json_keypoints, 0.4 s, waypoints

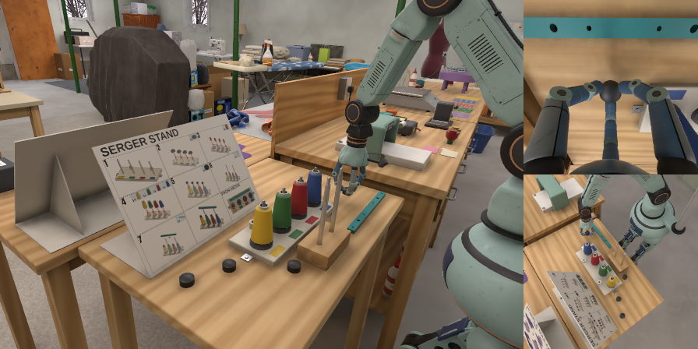R 395 -117 47, 1 1 -100, 44 90 1, 25, tips 0 -21 146, 17 11 146, -18 10 146. Camera 38 811 505, 55 -73 -41, -78 -62 5
{"arm": {"points": [393.9, -118.1, 167.0, 384.6, -137.7, 46.8, 404.7, -97.2, 47.2], "thumb": [0.0, -21.0, 145.8], "index": [17.2, 10.6, 145.9], "middle": [-17.8, 10.3, 146.0]}}

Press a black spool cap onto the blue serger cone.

{"arm": {"points": [435.8, -39.7, 289.6, 429.5, -52.7, 169.4, 443.1, -25.3, 169.7], "thumb": [0.0, -1.1, 135.5], "index": [-7.8, -4.3, 129.7], "middle": [7.4, -4.3, 129.8]}}
